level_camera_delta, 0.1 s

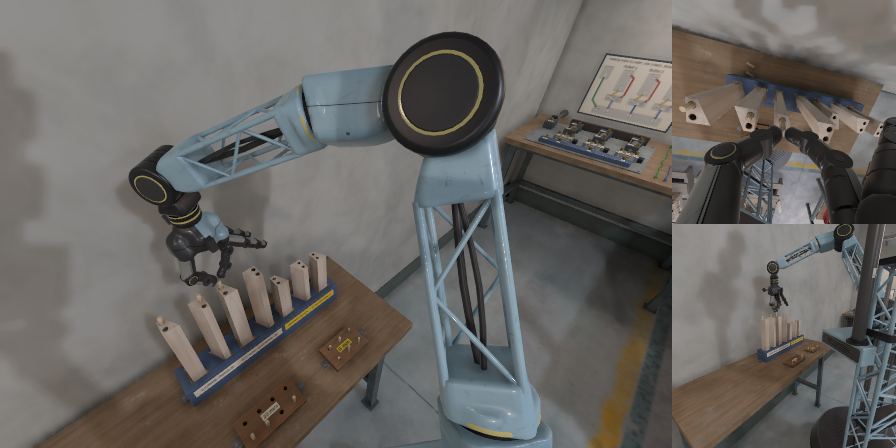R -283 552 482, 5 100 6, 60 -8 80, 2, tips 0 -14 176, 30 125 157, 0 11 178, -30 125 157. Base. Camera 908, 0 64 77, 100 0 0

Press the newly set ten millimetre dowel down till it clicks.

R500504500500500500498t500504500i500500500m500497500r500499500 B500500500
